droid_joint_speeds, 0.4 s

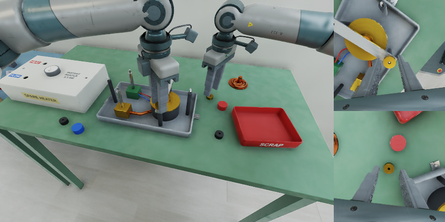R joints 99 45 -93 103 -83 92 -161, 604 -253 869, 0 0 -100, -62 78 0, 45. L joints 100 12 -83 107 102 -96 -153, 491 -38 929, 0 0 -100, -93 -36 0, 38. Torso joints 555. Camera 135 -12 1280, 67 -9 -73, -14 -99 0

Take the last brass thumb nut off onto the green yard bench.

[0.00, 0.00, 0.00, 0.00, 0.00, 0.00, 0.00, 0.65, 0.00, 0.00, 0.01, 0.00, 0.00, -0.01, -0.06, 0.71, 0.000]
